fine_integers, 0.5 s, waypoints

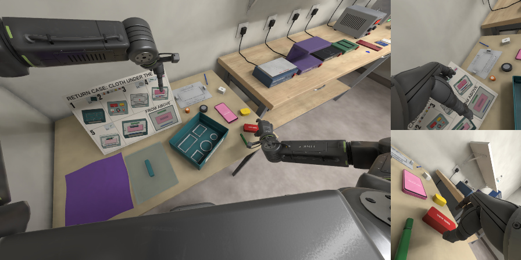R 477 -370 870, 50 -15 -85, 82 -24 52, 38, tips 12 4 104, 13 74 105, 5 37 62, -8 34 55, -18 33 48. L 572 63 1128, 0 0 -100, -100 0 0, 81, tips 13 10 103, 18 -89 104, 3 -90 105, -11 -90 102, -24 -88 86. Base. Camera 123 -10 1459, 54 -7 -84, -12 -99 0
47676,-37000,87008,21345,15981,4490,3820,1243,443,10421,1262,7363,10536,538,3683,6219,-810,3389,5504,-1810,3272,4833,57186,6318,112774,22211,-22214,-43,8060,1266,1033,10331,1774,-8904,10425,332,-8954,10524,-1054,-9010,10210,-2366,-8789,8573,0,0,0

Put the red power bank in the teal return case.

49349,-37377,88509,25095,18834,49,3827,1240,476,10424,1266,7383,10535,539,3686,6232,-811,3397,5448,-1730,3275,5000,57208,6316,112761,22211,-22213,-21,8060,1266,1033,10331,1774,-8904,10425,332,-8954,10524,-1054,-9010,10210,-2366,-8789,8573,-1,0,0
